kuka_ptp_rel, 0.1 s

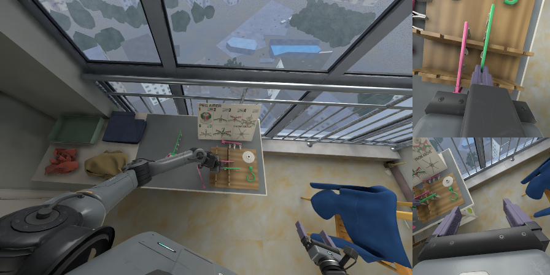R joints -44 6 50 127 -61 -24 -142, 257 -447 308, 68 4 -73, 3 -100 -3, 94. L joints 23 15 -59 66 -37 -33 20, 411 0 76, 13 -38 -92, -95 -32 0, 5. Torso joints 659. Base. Head 22 67. Camera 214 22 1007, 36 15 -92, 37 -93 0

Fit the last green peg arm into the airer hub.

L: PTP_REL {A1 -0.15, A2 0.91, A3 0.90, A4 3.01, A5 -1.94, A6 -1.61, A7 1.76}
L: GRIP(0.0)
